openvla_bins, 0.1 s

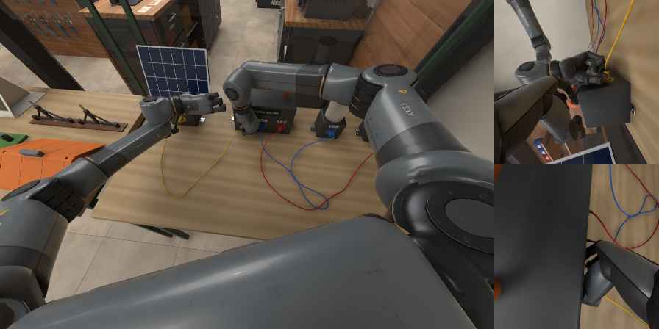R -16 -156 691, -38 10 92, 73 64 24, 0, tips 15 36 107, 25 56 109, 6 45 63, -14 43 56. L -110 -239 630, 50 -50 71, -86 -21 46, 11, tips 17 -27 108, 26 -66 109, 6 -44 75, -13 -40 67. Base. Head -14 58. Camera 545, 0 -53 -85

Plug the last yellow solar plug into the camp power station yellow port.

128 128 128 128 128 128 0 128 120 133 128 134 134 128 129 127 128 129 127 128 128 128 128 128 128 28 128 128 128 128 128 128 128 128 128 128 128 128 128 128 128 128 128
